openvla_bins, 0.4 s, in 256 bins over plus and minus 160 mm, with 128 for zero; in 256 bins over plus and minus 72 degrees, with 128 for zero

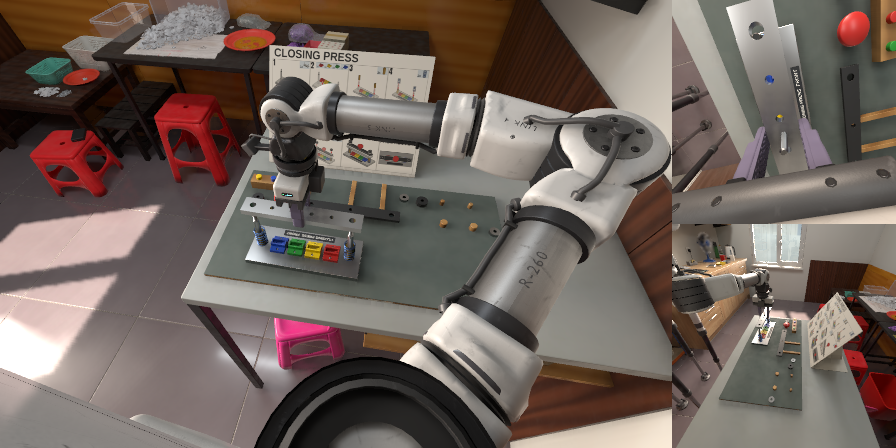R -67 -22 617, 0 62 78, 19 -77 61, 35. Base. Camera 1414, 0 -63 -78

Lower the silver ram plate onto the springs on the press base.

127 141 141 128 127 127 55 128 128 128
